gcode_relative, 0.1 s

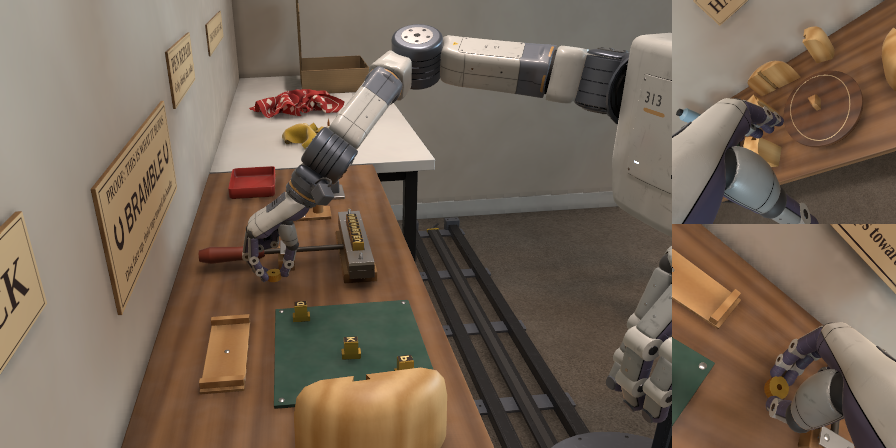R 677 -247 40, 0 0 -100, 98 -20 0, 18, tips 15 30 125, 24 63 126, 6 63 125, -10 40 62, -21 40 56. L 490 400 271, 0 0 -100, -100 0 0, 96, tips 15 12 123, 21 -106 124, 4 -106 125, -13 -107 122, -28 -104 102. Base. Camera 818 654 539, -25 -87 -42, -96 29 -3

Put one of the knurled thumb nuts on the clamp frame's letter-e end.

T1 G91 G1 X-6.5 Y0.8 Z14.9 A0.0 B0.0 C0.0 S2.7
T1 M100 (ring) 0.0 0.0 -1.4
T1 M100 (little) 0.1 0.2 -0.9
